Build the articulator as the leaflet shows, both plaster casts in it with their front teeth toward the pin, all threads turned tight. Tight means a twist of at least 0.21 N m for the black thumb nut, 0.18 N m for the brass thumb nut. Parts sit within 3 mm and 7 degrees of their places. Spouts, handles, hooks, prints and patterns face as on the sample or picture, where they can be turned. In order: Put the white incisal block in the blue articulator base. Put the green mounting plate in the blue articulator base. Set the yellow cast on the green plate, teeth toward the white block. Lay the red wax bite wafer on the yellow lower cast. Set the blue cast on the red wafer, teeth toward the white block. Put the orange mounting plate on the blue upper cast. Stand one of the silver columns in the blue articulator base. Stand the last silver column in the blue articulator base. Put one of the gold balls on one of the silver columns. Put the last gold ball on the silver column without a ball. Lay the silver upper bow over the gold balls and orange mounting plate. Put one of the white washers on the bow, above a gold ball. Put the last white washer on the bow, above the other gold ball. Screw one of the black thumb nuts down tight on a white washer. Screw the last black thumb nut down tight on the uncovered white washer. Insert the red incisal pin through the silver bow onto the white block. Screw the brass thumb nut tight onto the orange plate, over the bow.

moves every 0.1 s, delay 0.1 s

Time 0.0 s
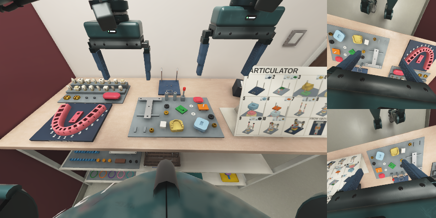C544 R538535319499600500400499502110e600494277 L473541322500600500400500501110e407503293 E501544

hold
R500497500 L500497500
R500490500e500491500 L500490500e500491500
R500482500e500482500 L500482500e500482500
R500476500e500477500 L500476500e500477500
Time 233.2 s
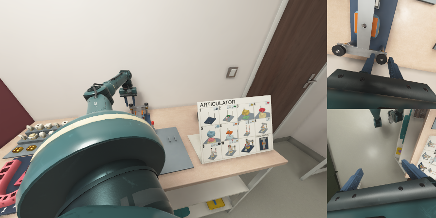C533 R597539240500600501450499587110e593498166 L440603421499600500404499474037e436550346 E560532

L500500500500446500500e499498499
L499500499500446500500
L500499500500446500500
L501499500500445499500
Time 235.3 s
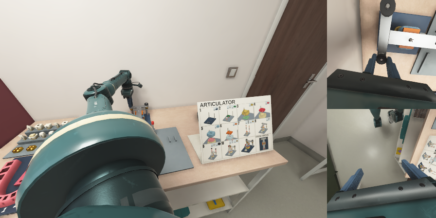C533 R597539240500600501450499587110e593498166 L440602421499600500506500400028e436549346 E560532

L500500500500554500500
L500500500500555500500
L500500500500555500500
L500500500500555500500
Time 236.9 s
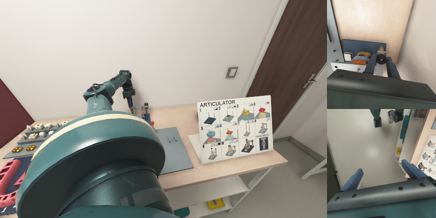C533 R597539240500600501450499587110e593498166 L440603421499600500493500600028e436550346 E560532

L500500500500513500500
hold
hold
L500500500500500500510
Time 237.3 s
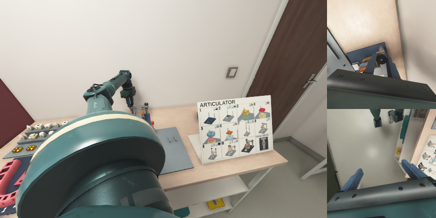C533 R597539240500600501450499587110e593498166 L440603421499600500532500595028e436550346 E560532

L500500500500500500509
hold
hold
L500500500500497500500
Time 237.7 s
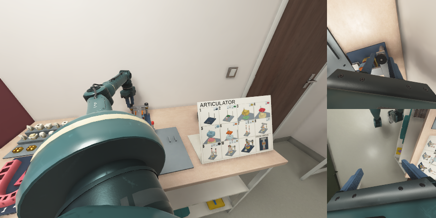C533 R597539240500600501450499587110e593498166 L440603421499600500532500595037e436550346 E560532

L500500500500479500500
L500500500500458500500
L500500500500448500500e499497500
L500500500500446500500
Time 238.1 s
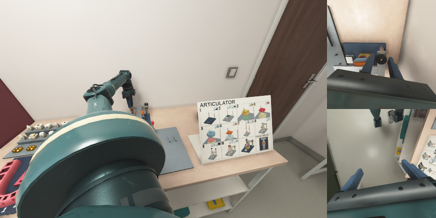C533 R597539240500600501450499587110e593498166 L440603421499600500493500600037e436550346 E560532

L500500500500445500500
L500500500500445499500
L500500500500445500500
L500500500500446500500
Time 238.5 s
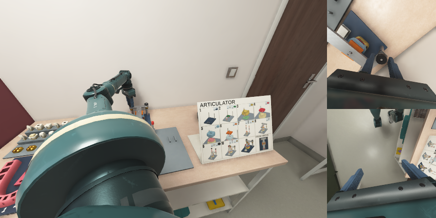C533 R597539240500600501450499587110e593498166 L440603421500600500425500566037e436550346 E560532

L500500500500446500500
L500500500499446500500
L500500500500445500500
L500499500500446500500e499499499
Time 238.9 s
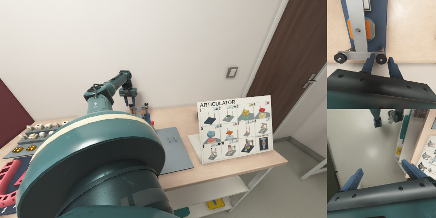C533 R597539240500600501450499587110e593498166 L440603421499600500400499493037e436550346 E560532

L500500499500446499500
L500500500500445500500
L500500500500446500500
L500500500500446500500
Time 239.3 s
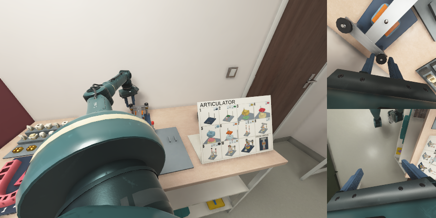C533 R597539240500600501450499587110e593498166 L440603421499600500434499425037e436550346 E560532

L500500500500445500500
L500500500500445500500e499496501
L500500500500445500500
L500500500500449500500
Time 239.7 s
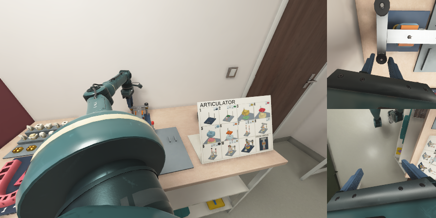C533 R597539240500600501450499587110e593498166 L440602421499600500497500400037e436550346 E560532

L501500501500467500500
L500500500500487500500
L500500500
hold
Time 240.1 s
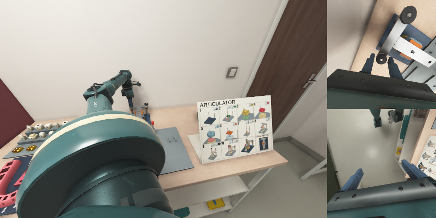C533 R597539240500600501450499587110e593498166 L440603421499600500544500410037e436550346 E560532

L500500500500500500485
hold
hold
hold
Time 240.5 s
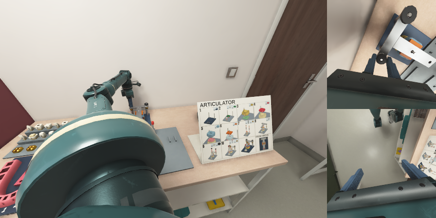C533 R597539240500600501450499587110e593498166 L440603421499600500545500411029e436550346 E560532

L500500500500504500500
L500500500500522500492
L500500500500542500500
L500500500500553500500
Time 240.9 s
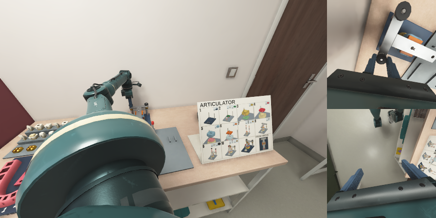C533 R597539240500600501450499587110e593498166 L440603421499600500525500403028e436550346 E560532

L500500500500554500500
L500500500500554500500
L500500500500555500500
L500500500500555500500
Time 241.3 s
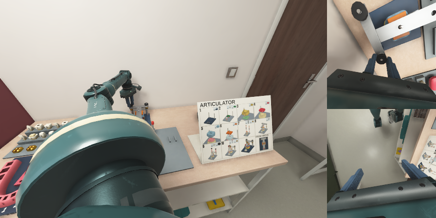C533 R597539240500600501450499587110e593498166 L440603421499600500450499414028e436550346 E560532

L500500500500555500500
L500500500500554500500
L500500500500554500500e499497500
L500500500500555500500
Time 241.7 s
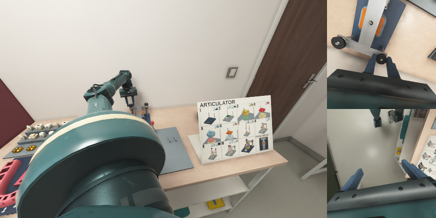C533 R597539240500600501450499587110e593498166 L440603421499600500403499474028e436550346 E560532

L500500500500555500500
L500500500500554500500
L500500500500554500500
L500500500500555500500
